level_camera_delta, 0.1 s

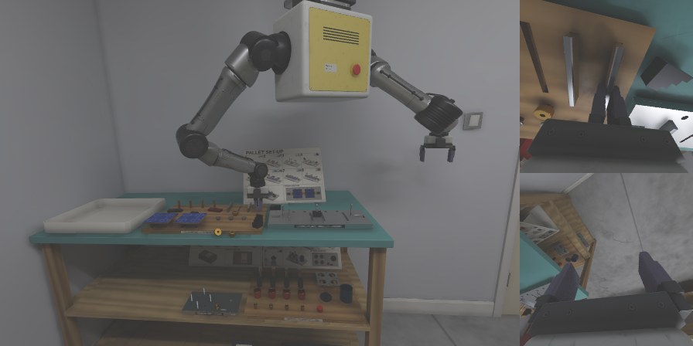R 781 190 1085, -1 100 0, 93 1 -37, 94. L -21 375 1061, -1 100 0, 99 1 -10, 8. Base. Camera 1228, -1 20 98, 100 4 0

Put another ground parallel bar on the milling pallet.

R500500500500500500500 L500494500500500500493 B500500500
